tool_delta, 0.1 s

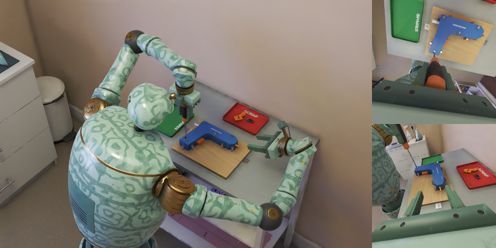R 261 1391 1312, -73 41 55, 60 1 80, 56. L -9 1312 1387, 0 100 0, 81 0 -59, 31. Base. Camera 1514, 0 70 71, 100 0 0

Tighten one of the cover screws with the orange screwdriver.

R500500500 L501503499500500440469 B500500500
